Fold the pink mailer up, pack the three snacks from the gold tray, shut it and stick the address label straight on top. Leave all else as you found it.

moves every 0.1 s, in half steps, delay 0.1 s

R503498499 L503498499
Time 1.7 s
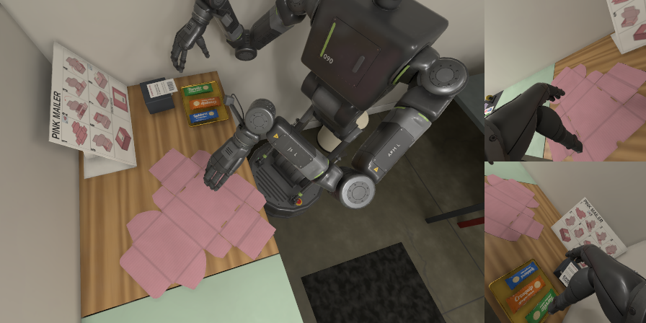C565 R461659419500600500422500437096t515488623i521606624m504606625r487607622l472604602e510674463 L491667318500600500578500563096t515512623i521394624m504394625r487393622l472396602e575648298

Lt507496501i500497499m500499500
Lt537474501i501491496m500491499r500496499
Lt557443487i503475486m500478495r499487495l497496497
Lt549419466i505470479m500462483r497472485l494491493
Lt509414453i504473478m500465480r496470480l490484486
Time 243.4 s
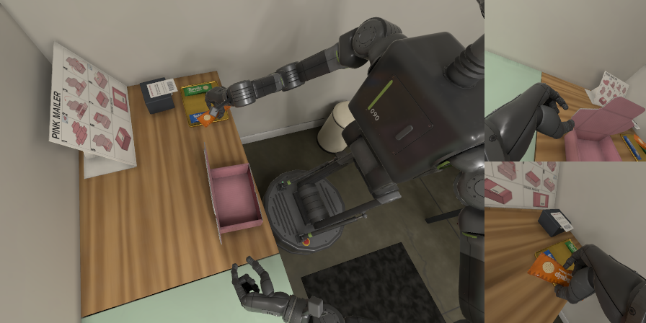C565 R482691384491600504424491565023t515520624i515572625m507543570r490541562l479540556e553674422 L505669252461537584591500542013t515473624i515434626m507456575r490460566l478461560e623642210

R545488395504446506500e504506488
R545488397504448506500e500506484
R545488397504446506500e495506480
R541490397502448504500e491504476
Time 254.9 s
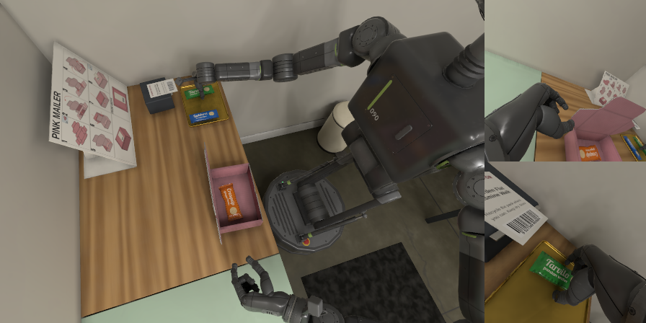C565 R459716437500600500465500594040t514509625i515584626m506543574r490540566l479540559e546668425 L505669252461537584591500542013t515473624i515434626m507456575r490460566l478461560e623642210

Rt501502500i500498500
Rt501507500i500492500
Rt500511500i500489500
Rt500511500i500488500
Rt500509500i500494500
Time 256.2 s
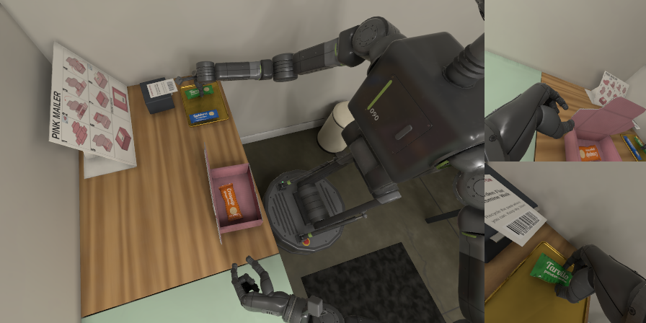C565 R459712436500600500465500594022t515521624i515571625m506543571r490540563l478540557e546667426 L505669252461537584591500542013t515473624i515434626m507456575r490460566l478461560e623642210

R500412500
R500416500
R502446500
hold
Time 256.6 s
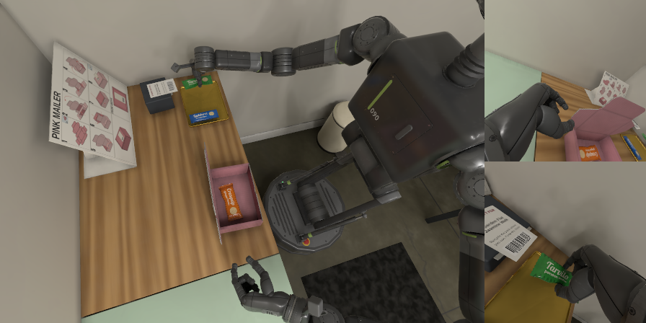C565 R459695436500600500465500594022t515521624i515571625m506543570r490541562l479540556e544663429 L505669252461537584591500542013t515473624i515434626m507456575r490460566l478461560e623642210

hold
Rm500500499
R504498494500496500500
R523494451502482502500
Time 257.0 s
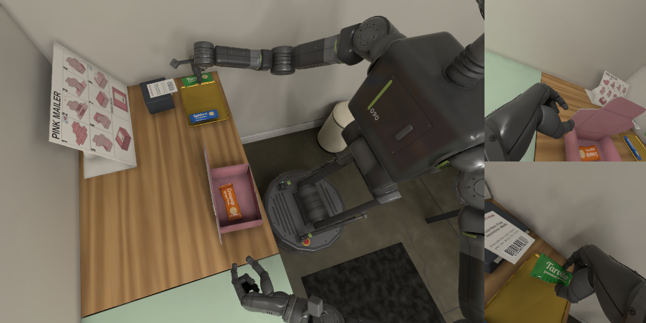C565 R459694436500600500464500593022t515521624i515571625m506543570r490541562l479540556e544663430 L505669252461537584591500542013t515473624i515434626m507456575r490460566l478461560e623642210

R541490405504466504500
R555488379504456506500e540532505
R555488377504454506500e536526505
R555490377502454506500e528522497
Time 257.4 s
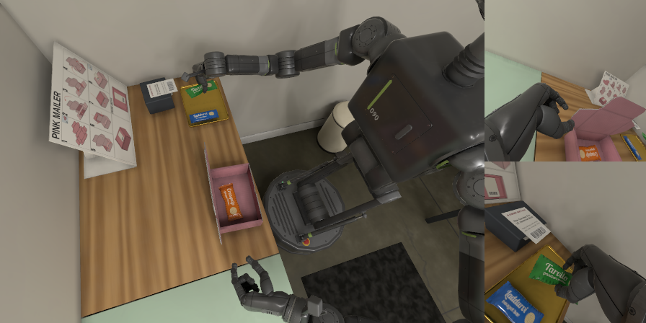C565 R467693417496600503443496582021t515521624i515571625m506543569r490541562l479540556e552669430 L505669252461537584591500542013t515473624i515434626m507456575r490460566l478461560e623642210

R553490377502454506500e520520489
R553490379504454504500
R553488379504454504500
R555488377502454506500
